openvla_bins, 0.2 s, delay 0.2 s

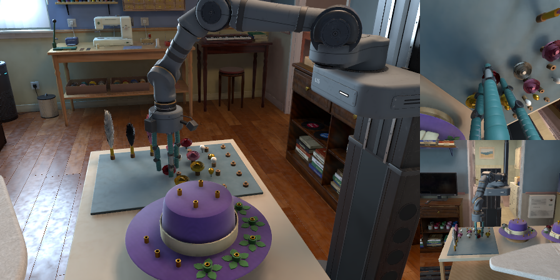R -131 88 1111, 0 91 41, -32 -39 87, 50. Camera 1336, 0 -91 -41

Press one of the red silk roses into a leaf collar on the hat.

128 128 128 128 128 128 100
